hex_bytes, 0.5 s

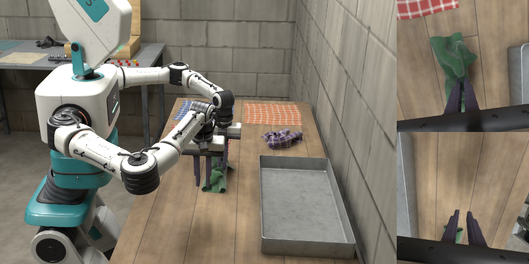R 15 754 1298, 2 98 17, -99 0 11, 20. L 87 828 1545, 0 100 0, 99 0 -10, 8. Base. Camera 876, 0 41 91, 100 0 0

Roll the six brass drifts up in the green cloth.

800800800800800800D7E800800800800800800BEC800800800
